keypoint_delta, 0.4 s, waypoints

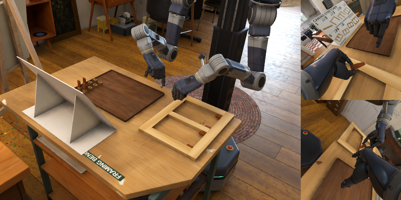R 45 682 1180, -10 99 -1, 77 8 -63, 67, tips 15 -9 124, 15 103 125, 7 43 74, -10 40 66, -21 39 60. L 150 689 1029, -16 97 18, 97 11 23, 5, tips 16 -33 125, 16 -61 125, 7 -45 63, -10 -43 56, -22 -42 51. Base. Camera 778, 2 56 83, 100 -3 0

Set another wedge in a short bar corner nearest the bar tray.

R568522484511501510506502519t500500500i500500500m500500500r500500500l500500500 L571542485483469576494474573t501488497i502511496m500500500r500501501l501501501 B500500500
